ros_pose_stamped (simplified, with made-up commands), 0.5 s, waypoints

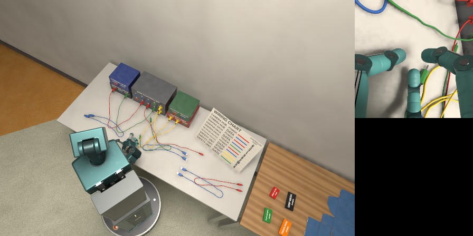R 308 -253 835, 64 -52 -56, -33 -85 42, 25, tips 0 -21 152, 18 10 152, -18 10 152. Base. Camera -364 -35 2449, 34 -33 -88, -58 -81 8
pose: {position: {x: 0.3080, y: -0.2533, z: 0.8351}, orientation: {x: 0.880, y: -0.071, z: 0.385, w: 0.267}}
gripper: {position: 0.0252}
thumb: {thumb_x: 0.0000, thumb_y: -0.0212, thumb_z: 0.1523}
index: {index_x: 0.0178, index_y: 0.0103, index_z: 0.1521}
middle: {middle_x: -0.0181, middle_y: 0.0105, middle_z: 0.1521}
base: {forward: 0.0000, left: 0.0000, turn_left: 0.000}

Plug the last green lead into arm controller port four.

pose: {position: {x: 0.2783, y: -0.3032, z: 0.8349}, orientation: {x: 0.883, y: -0.041, z: 0.394, w: 0.251}}
gripper: {position: 0.0249}
thumb: {thumb_x: 0.0000, thumb_y: -0.0213, thumb_z: 0.1523}
index: {index_x: 0.0180, index_y: 0.0101, index_z: 0.1521}
middle: {middle_x: -0.0177, middle_y: 0.0100, middle_z: 0.1525}
